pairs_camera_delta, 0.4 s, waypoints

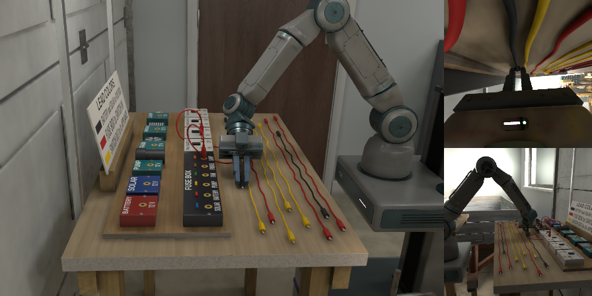R 49 78 1102, 1 83 -56, 100 2 5, 11. Base. Camera 1266, 3 -93 -36

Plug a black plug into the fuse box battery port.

position x=-4 y=-22 z=-14 rotation rx=+4.0 ry=-5.0 rz=+2.9 grip=-11 | base forward=+0 left=+0 turn_left=+0.0
